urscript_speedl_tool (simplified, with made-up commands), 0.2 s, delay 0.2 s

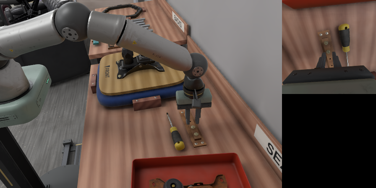R 122 569 607, -1 100 1, -100 -1 1, 22. Base. Camera 624, -7 58 81, 99 11 0

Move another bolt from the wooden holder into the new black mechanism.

speedl(in_tool([0.003, -0.001, 0.019, 0.00, 0.00, 0.00]), a=5)
rq_move(205)
set_base([0.000, 0.000, 0.00])
